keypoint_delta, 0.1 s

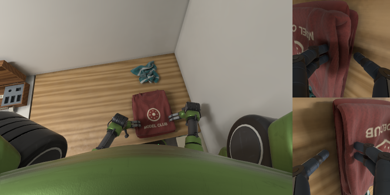R 203 976 224, -57 82 -10, -80 -58 -15, 49, tips 0 -33 145, 12 32 147, -12 33 147. L -79 975 173, 57 81 10, -80 58 -15, 49, tips 0 34 145, 12 -33 147, -12 -33 146. Base. Head 0 68. Camera 1026, 0 93 38, 100 0 0

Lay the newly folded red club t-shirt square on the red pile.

R496498500493496498507505500t500505500i500494500m500495500 L504498501506496501494505499t500496500i500505500m500505500 E499500
